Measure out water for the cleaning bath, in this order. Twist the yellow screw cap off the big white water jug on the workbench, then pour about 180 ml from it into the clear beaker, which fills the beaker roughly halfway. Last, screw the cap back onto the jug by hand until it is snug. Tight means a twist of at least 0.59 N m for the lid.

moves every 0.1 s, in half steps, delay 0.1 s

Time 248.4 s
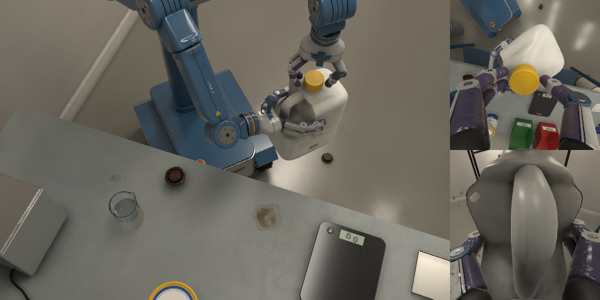C560 R538741422589519542544494410112t500434644i512563646m488561646e452672453 L540713422498600503598502483066t500541645i512459647m488458647e512642502

Lt500503500i500498500
Lm500501500
hold
Li500501500
hold
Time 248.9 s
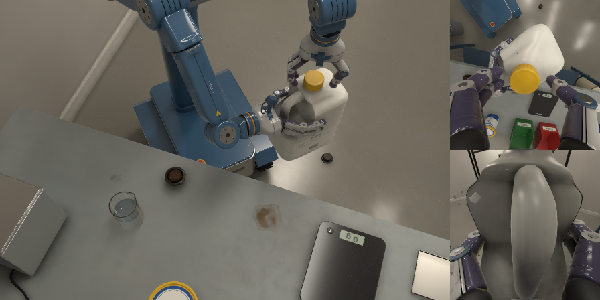C560 R538741422589519542544493410112t500434644i512563646m488561646e452672453 L540713422498600503598502483071t500545645i512456647m488457646e512642502

L493494511
L493492511
L493486511
L493476511
L493460511
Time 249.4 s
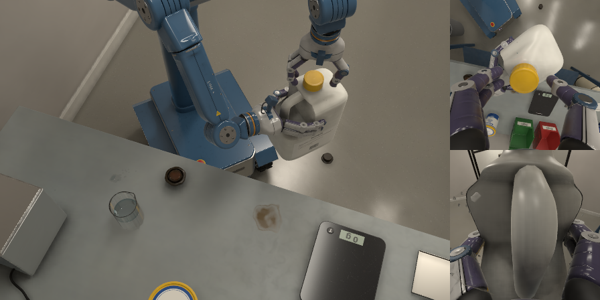C560 R538741422589519542544493410112t500434644i512563646m488561646e452672453 L540711422498600503598502483071t500545645i512457646m488457646e512642503

L493444513
L493436513
L493440514
L493456514
L493472514
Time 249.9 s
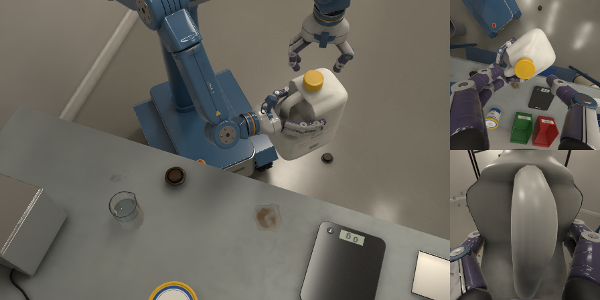C560 R538741422589519542544493410112t500434644i512563646m488561646e452672453 L540697422499600503598502483071t500545645i512457646m488457646e513641504

L491488515502500500500
hold
hold
L493500514
hold
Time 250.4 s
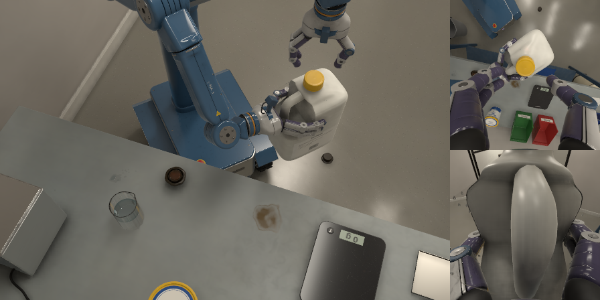C560 R538741422589519542544493410112t500434644i512563646m488561646e452672453 L540696422499600503598502483071t500545645i512457646m488457646e513642503

R495486508
R490486505500502498500
R486488499500506498500
R477488491500514498500
R471486484500520500500
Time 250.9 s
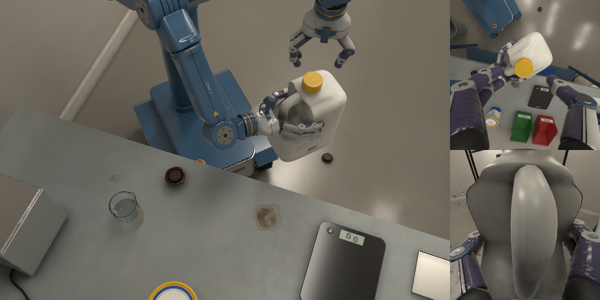C560 R536741420591519537539493408112t500434644i512563646m488561646e451671452 L540696422499600503598502483071t500545645i512457646m488457646e513642503

R462484476500526500500
R458484469498530500500
R454486467498534500500
R453486463500536498500
R454488465500534498500
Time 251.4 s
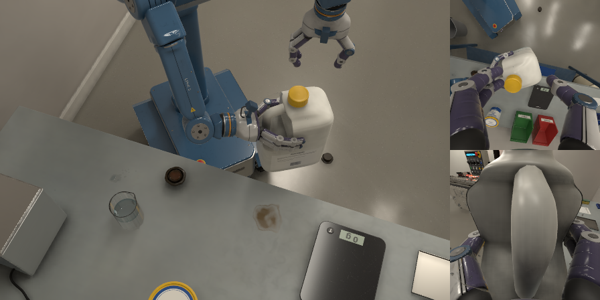C560 R526740408598519509510492401112t500433644i512563646m488561646e445663452 L540696422499600503598502483071t500545645i512457646m488457646e513642503

R456486465498534500500
R456486465498536500500
R456484465498536500500
R456486465498536500500
R458484465498536498500
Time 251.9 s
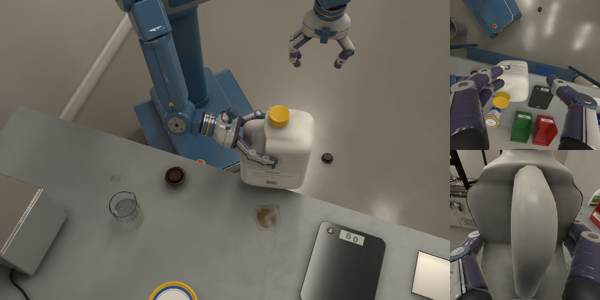C560 R514740395595520476477491403112t500434644i512563646m488561646e440657453 L539696422499600503598502483071t500545645i512457646m488457646e513642503

R458486465500536498500
R460484465500534500500
R460484465498536500500
R460484465496536500500
R462486464498536500500
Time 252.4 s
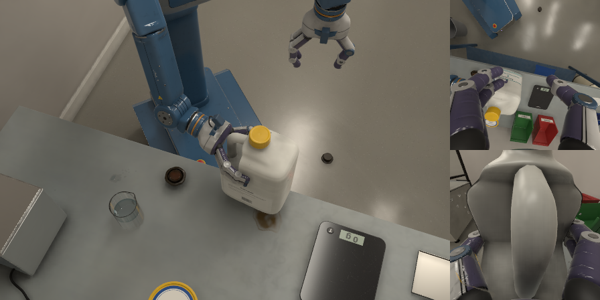C560 R503740382581520446447490416112t500433644i512563646m488561646e439655454 L539696422499600503598502483071t500545645i512457646m488457646e513642503

R461484462498536498500
R462484464498536498500
R462484464498536500500
R464482464498536500500
R464482464496536500500
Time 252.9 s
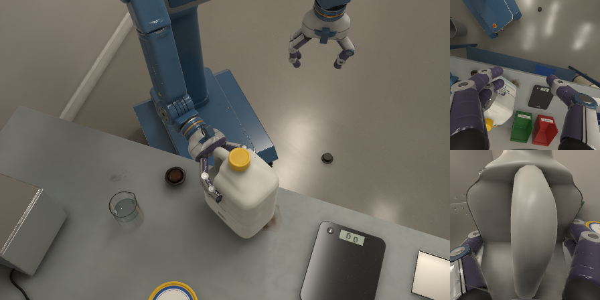C560 R492740369559520422422489438112t500433644i512563646m488561646e441655456 L539696422499600503598502483071t500545645i512457646m488457646e513642503

R463482462496536500500
R465482462498536500500
R465482462498536500500
R466482464496536500500
R468480466496536500500
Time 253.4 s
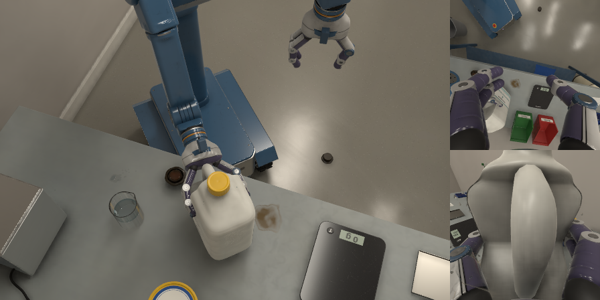C560 R482739355529520407406488468112t500434644i512563646m488561646e445658456 L539696422499600503598502483071t500545645i512457646m488457646e513642503

R474482470496536500500
R481482479496536500500
R487482487496536500500
R498482496496536500500
R504484504498536500500
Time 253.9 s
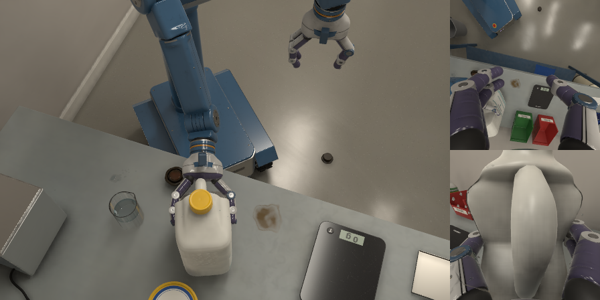C560 R475739347495519402401487502112t500433644i512563646m488561646e451664456 L539696422499600503598502483071t500545645i512457646m488457646e513642503

R509486509498534500500
R509488511496532500500
R509492511496528500500
R507500510498526500500
R503510512498520500500
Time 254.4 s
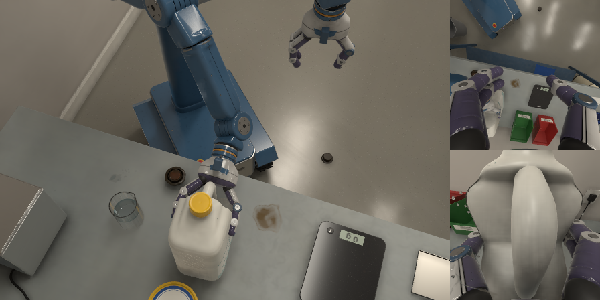C560 R476741346466518408406486531112t500433644i512563646m488561646e457676455 L539695422499600503598502483071t500545645i512457646m488457646e513642503

R501514512498512500500
R499512512498506500500
R499510512
R499508514
R499502514
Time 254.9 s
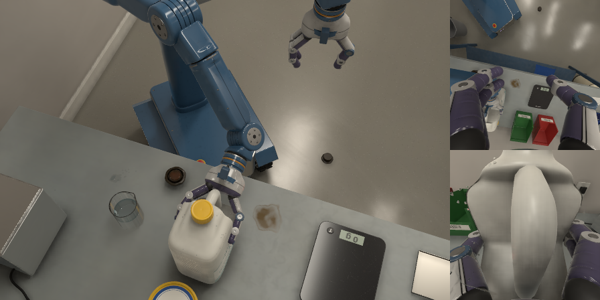C560 R476749346460519410408486538112t500433644i512563646m488561646e458685453 L539696422499600503598502483071t500545645i512457646m488457646e513642503

R497492514
R497490512
hold
hold
R499496512498500496500t500535502i500473502m500471501 L497508512500498504500
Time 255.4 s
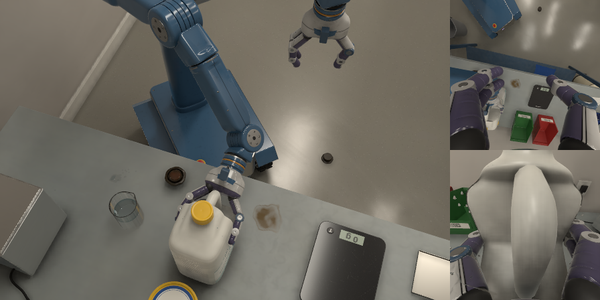C560 R476749346460518410408487538112t500434644i512563646m488561646e458686453 L539695422499600503598502483071t500545645i512457646m488457646e513642503

Rt500512502i500491501m500490501 L501518510498496506500
R499494512t500499500i500501500m500501500 L506536504499494508500
Rt500497500i500503500m500503500 L510552499497492512500
R501494512500498502500t500495500i500504501m500504501 L516568495497488518500
R501500512t500488499i500514497m500513499 L522584493495484520500
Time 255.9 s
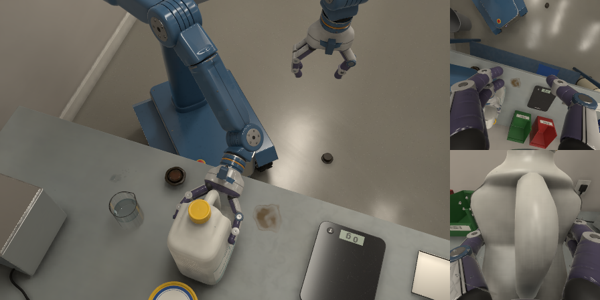C560 R476748347461517410408489538120t500430644i512568646m488566646e458686453 L542706419488599501599512490071t500545645i512457646m488457646e519646500

Rt500482493i500528487m500526490 L525598488495480522500
Rt500481490i500525486m500524487 L525610488498476524500
R497496508502498498500t500484490i500513491m500515490 L528610492498472524500
R499486510502496496500t500491494i500503497 L528608498495470522500
R501468510500490494500 L528610506497468520500
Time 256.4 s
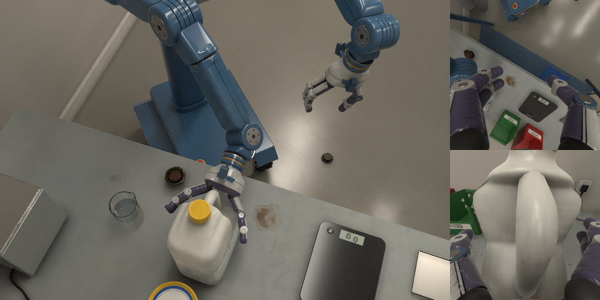C560 R476748347462518409407489536126t500406633i512594634m488592634e458684454 L550733414469595493594532511071t500545645i512457646m488457646e533658495

R499454508500486494500 L529610510499468518500
R496436504498480494500t500501500 L529608512499468518500
R494424502498476496500 L529608518499466516500
R494414502498474498500 L530604524501466514500
R494410504496474500500 L532598526503466512500
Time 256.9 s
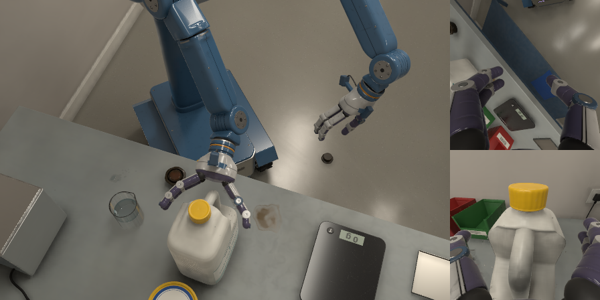C560 R476731347481518403402493518126t500406632i512594634m488592634e454665459 L559763415458589482580546538071t500545645i512457646m488457646e545673494

R495416510496472500500 L534598532503464510500
R497430514498470500500 L534598536505464508500
R502452526498468498500 L535594538504466506500
R504472536498464496500 L537590542504466506500
R509490547500460496500 L537590548504466504500
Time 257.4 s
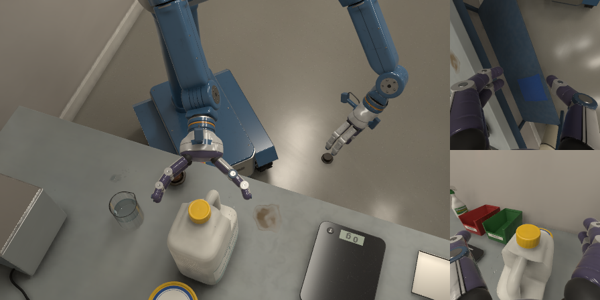C560 R477716351510515402401494489126t500406632i512594634m488592634e446648466 L569789423458586472560550563071t500545645i512457646m488457646e555687496

R514506557502456496500 L535586552506466502500
R516516563502456496500 L534584558508468501500
R516520565502454496500 L534584564508468501500
R517520569502454496500 L533584568510468501500
R517520575502454494500 L531580572512468499500
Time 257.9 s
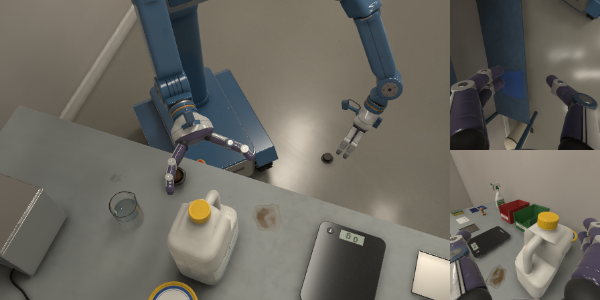C560 R483720367548516414413498451126t500406632i512594634m488592634e436642465 L579813437464588468536545581071t500545645i512457646m488457646e561700500

R516518583502456494500 L529574574512468499500
R512518593500458494500 L527574578512470497500
R513516601498460494500 L527570582512472497500
R513518607495460492500 L526566586512472497500
R513518611495460492500 L526564590512472495500
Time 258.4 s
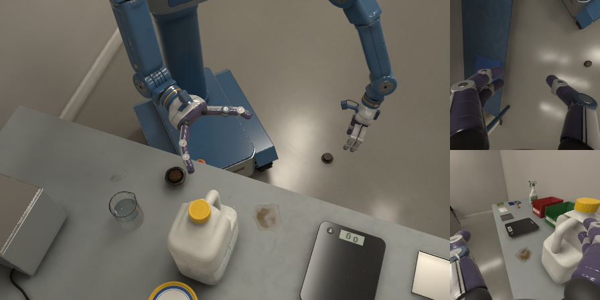C560 R487724393577512437436501423126t500406632i512594634m488592634e429641462 L587834457474592469513535593071t500545645i512457646m488457646e566711506

R511518611495460492500 L524560591514472495500
R512516613495460492500 L520556593514474495500
R512516615495460492500 L519556599514474495500
R513516611496462494500 L516550597514474495500
R515518611496462494500 L517546599516476495500
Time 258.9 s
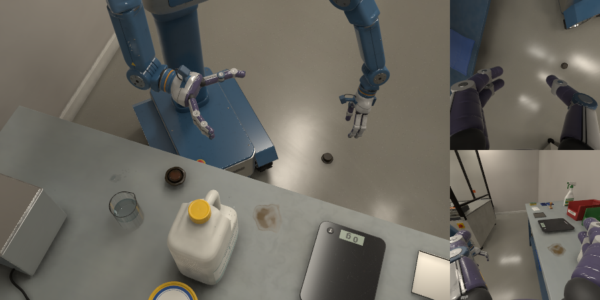C560 R491729423594506466466501406126t500406632i512594634m488592634e430645458 L594851481484596476490522597071t500545645i512457646m488457646e570721514

R515518611495460492500 L515544605518476493500
R513518607495462492500 L513540605516476493500
R510516594496468494500 L511536607516476493500
R509512576496474494500 L509532608516478493500
R508508554498482496500 L507528602516482493500
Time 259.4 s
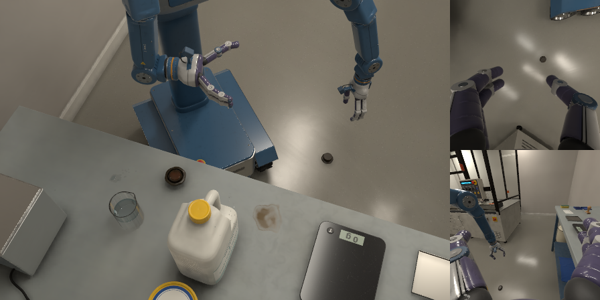C560 R494733448600500495495499400126t500406632i512594634m488592634e443652459 L599862509493599489469509595071t500545645i512457646m488457646e572728522

R504504534500488496500 L502522592516484493500
R503502518 L501514578512486493500
R501500508 L498510564510488495500
L495506546506492498500
L494502530504496498500
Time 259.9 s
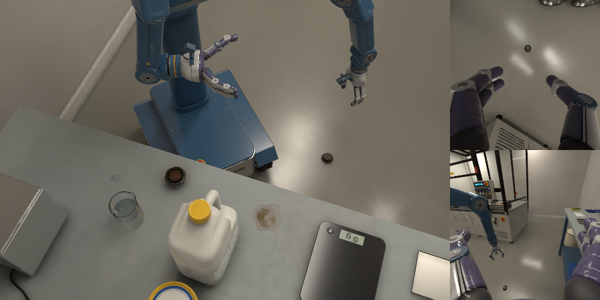C560 R495733452600499500500499400126t500406632i512594634m488592634e446654460 L601867528498600499458500591071t500545645i512457646m488457646e573732527

L493498516
L493496509
hold
hold
hold
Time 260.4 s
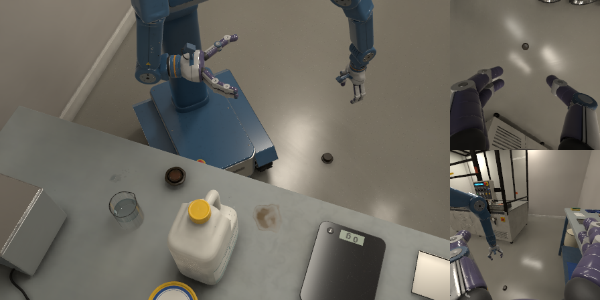C560 R495733452600499500500499400126t500406632i512594634m488592634e446654460 L601867529499600500458499591071t500545645i512457646m488457646e573732527

hold
R500500504 L494498502
R500502504 L496498500
R500502502 L496498500
hold
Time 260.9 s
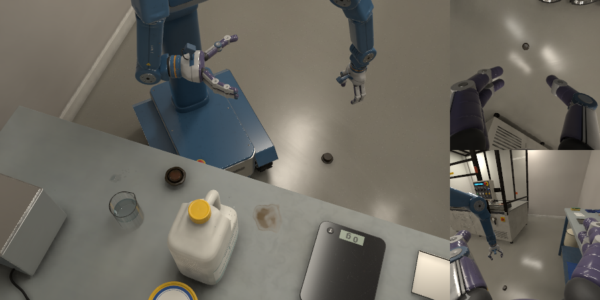C560 R495734452600499500500499400126t500406632i512594634m488592634e446654459 L601867528499600500458499591071t500545645i512457646m488457646e572732527

hold
hold
R498500506 L494498506
R498504506 L494502506
R500512506e491520485 L492510505e489528493
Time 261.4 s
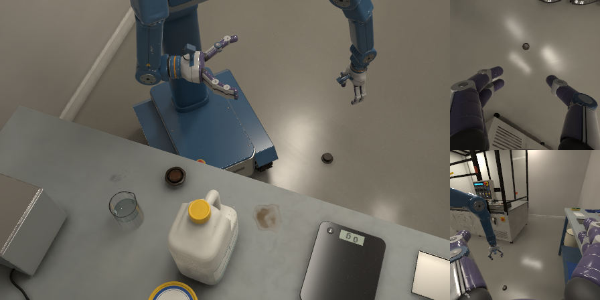C560 R495735452600499500500499400126t500406632i512594634m488592634e445655459 L601868528499600500458499591071t500545645i512457646m488457646e572733527

R500518504e491528489 L492516505e491534493
R500524504e489534489 L494522504e491540493
R500528504e491538485 L494528506e489546493
R500536506e491546485 L494534506e489552493
R500542506e491552485 L494538504e489558493
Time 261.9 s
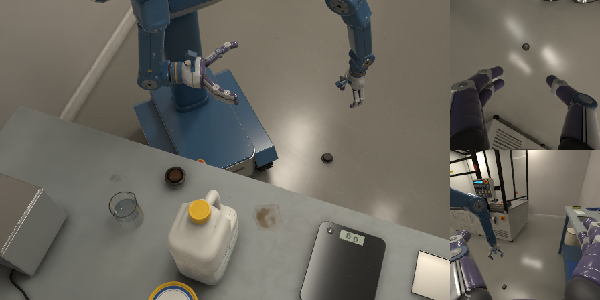C560 R495743452600499501501499400126t500406632i512594634m488592634e445662459 L601877528499600500458499591071t500545645i512457646m488457646e572741527

R500548504e491558481 L494544504e486564493
R500554504e492562476 L492552505e482572495
R500550504e493560480 L492548505e484568495
R500542504e491552485 L494540504e488560495
R498542506e491550485 L494538506e490558495
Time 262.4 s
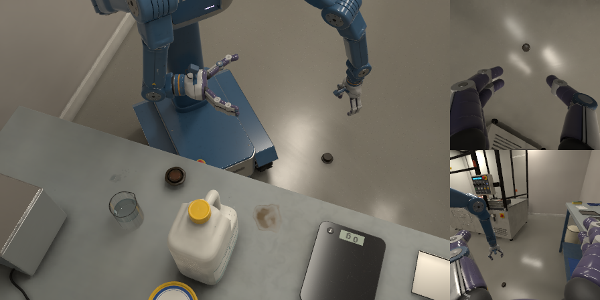C560 R495755452600499500500499400126t500406632i512594634m488592634e446676458 L601889528499600500458499591071t500545645i512457646m488457646e571755527

R498540506e491550487 L494538506e490556495
R500540504e491550487 L494538504e490556495
R500542504e491552487 L494540504e490558495
R500544504e491552487 L494540504e490558495
R500544504e493554486 L494540504e490560495
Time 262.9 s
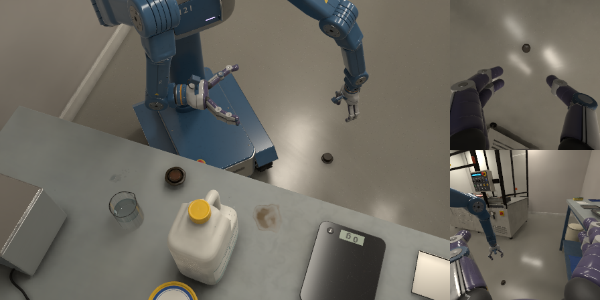C560 R495767452600499501501499400126t500406632i512594634m488592634e445687458 L601901528499600500458499591071t500545645i512457646m488457646e571766527

R500540504e493550486 L494536504e490554495
R498538506e491548487 L494536504e490554495
R498538504e491548489 L494536504e492552495
R500540504e491550489 L494538504e492556497
R500540504e493550488 L494538504e492556497
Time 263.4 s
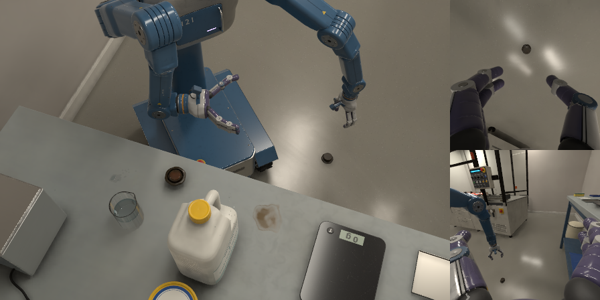C560 R495779452600499501500499400126t500406632i512594634m488592634e445698458 L601913528499600500458499591071t500545645i512457646m488457646e571777527

R500544504e493554486 L494542506e490560497
R500546504e493556484 L494544504e488562497
R500544504e493554486 L494540504e490558497
R500542504e493552486 L494540504e490556497
R498540504e493550486 L496538504e492556497
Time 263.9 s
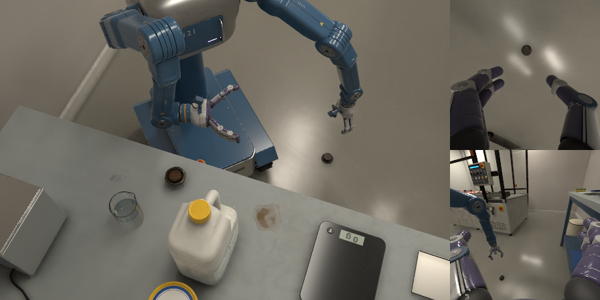C560 R495790452600498501500499400126t500406632i512594634m488592634e445711458 L601924528499600500458499591071t500545645i512457646m488457646e571790527

R498542504e493552486 L494540504e490558497
R500542504e493552488 L494538504e492556497
R500544504e495554488 L494540504e490558497
R500544504e493554486 L496542504e490560497
R500542504e493552486 L494540504e490558497
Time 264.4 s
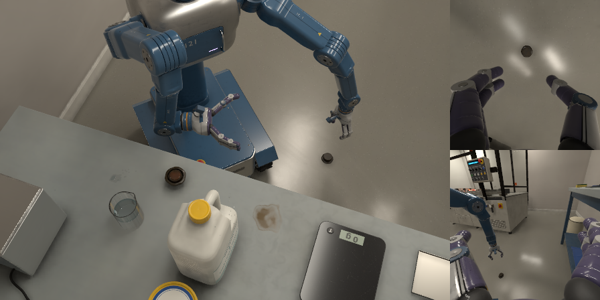C560 R495802452600499500500499400126t500406632i512594634m488592634e445722458 L601936528499600500458499591071t500545645i512457646m488457646e571801527

R500540504e493550488 L494538504e492554497
R498542504e493552486 L496538502e492556497
R498542504e493552486 L496540504e492556497
R500542504e493554488 L494542504e490558497
R500542504e495552488 L496540502e490556497
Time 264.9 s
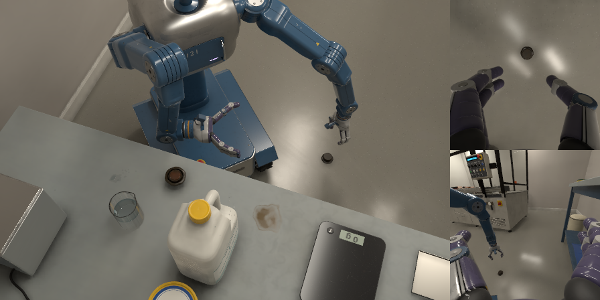C560 R495814452600498501500499400126t500406632i512594634m488592634e445734458 L601947528499600500458499591071t500545645i512457646m488457646e571813527

R500542504e493552488 L494538502e492556497
R500542502e493552488 L494538504e492556497
R500542502e493554486 L496542504e490558499
R500540504e493552488 L496540504e490558497
R500542504e495552488 L494538504e492554497
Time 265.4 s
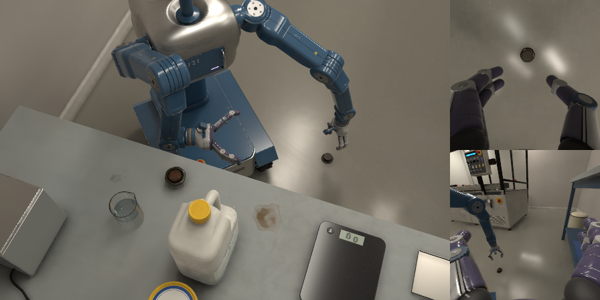C560 R495825452600498501501499400126t500406632i512594634m488592634e445746458 L601959528499600500458499591071t500545645i512457646m488457646e571825527

R500538504e493548490 L496534504e494550496
R498532504e494542494 L496530504e498544496
R498524504e492534495 L496522502e498536496
R500516504498500500500e493528490 L496516502e494532496
R500510502e495520486 L496510504e490526497
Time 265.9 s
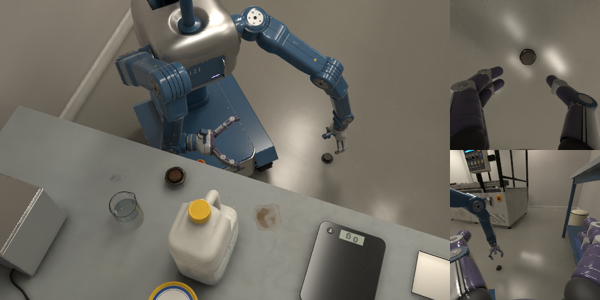C560 R495833452600499501501499400126t500406632i512594634m488592634e445753459 L601967528499600500458500591071t500545645i512457646m488457646e572832527

hold
L494500502
R500500504
hold
hold
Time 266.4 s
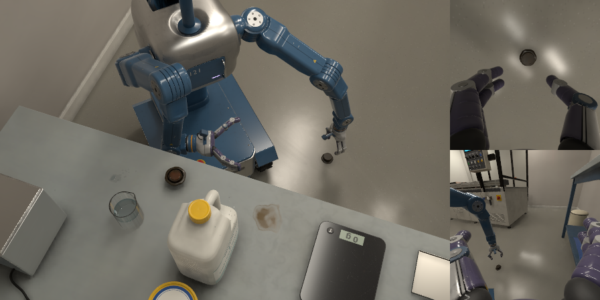C560 R495834452600499500500498400126t500406632i512594634m488592634e445754459 L601968528499600500458500591071t500545645i512457646m488457646e572833527

hold
R500506502e493518486 L496504504e492520497
R500520502e493532486 L496518504e492534497
R500536504e495548486 L496534504e492550497
R500548504e497560482 L496548502e488566497
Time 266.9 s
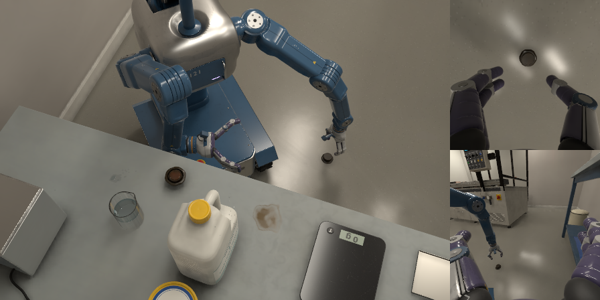C560 R495838452600499501501498400126t500406632i512594634m488592634e445759459 L601972528499600500458499591071t500545645i512457646m488457646e572838527

R500552502e497564478 L496552502e484570497
R500548502e495560482 L496546502e488564497
R498544504e495556486 L496542502e492558499
R498544504e495556486 L496542504e492558499
R500542502e495552488 L496540504e492556499
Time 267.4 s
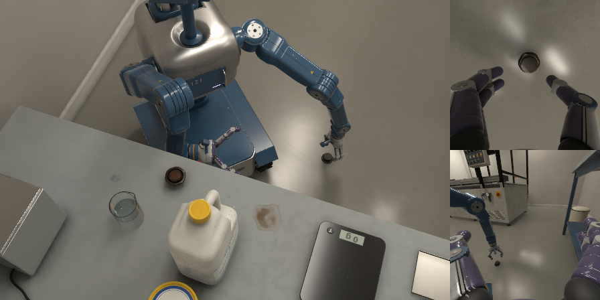C560 R495852452600499500500498400126t500406632i512594634m488592634e445772458 L601985528499600500458500591071t500545645i512457646m488457646e571851527

R500540502e495550490 L496536504e494552498
R500530504e496540496 L496526502e500540496
R500516504e496528496 L496514502e500528496
hold
hold
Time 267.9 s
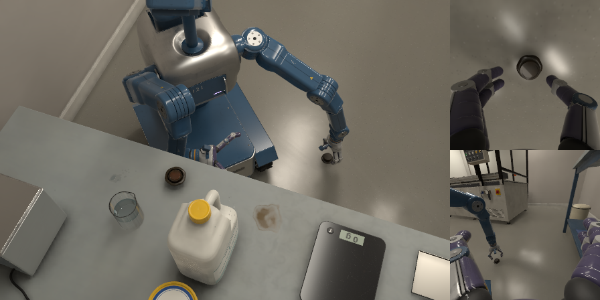C560 R495858452600499501501498400126t500406632i512594634m488592634e445778459 L601992528499600500458500591071t500545645i512457646m488457646e572857526

hold
hold
L494502504500500498500t500498500i500502500m500502500
L493506509t500495500i500503500m500503500
L489512513t500483498i500513499m500512499
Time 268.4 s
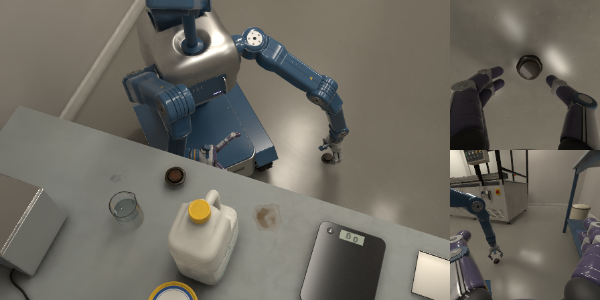C560 R495858452600499500500498400126t500406632i512594634m488592634e445778459 L600993529500600500458500591065t500541645i512459646m488459646e571858526

L487518513498500498500t500495500i500504500m500504500
L487522513t500502500i500500501m500500501
L489526511i500496501m500496501
L493524509i500498500m500498500
L494518504
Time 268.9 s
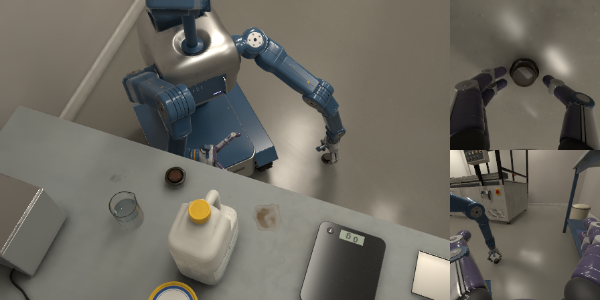C560 R495858452600499500500498400126t500406632i512594634m488592634e445778459 L599999531500600500458500591061t500540645i512461647m488461647e568866528

L496510504
L496504502
hold
L496498502
hold
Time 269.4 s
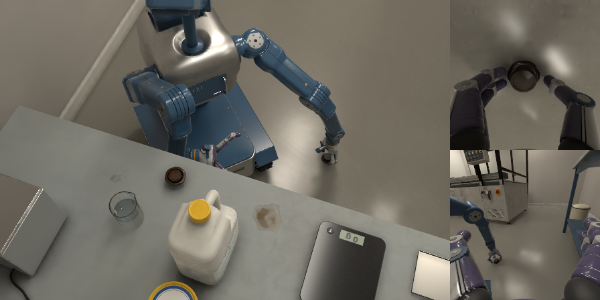C560 R495858452600499500500498400126t500406632i512594634m488592634e445778459 L599999531500600500458500591062t500540645i512461647m488461647e566869528

L494496502
Lt500495500i500505500m500505500
hold
Lt500495500i500505500m500505500
Lt500495500i500505500m500505500
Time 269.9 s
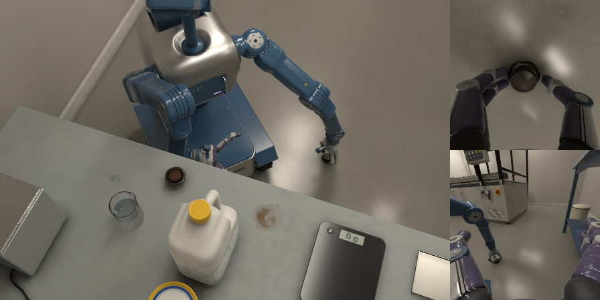C560 R495858452600499500500498400126t500406632i512594634m488592634e445778459 L599999531500600500458500591052t500535645i512466647m488466647e566869528

Lt500495500i500505500m500505500
Lt500495500i500505500m500505500
Lt500495500i500505500m500505500
Lt500495500i500505500m500505500
Lt500495500i500505500m500505500
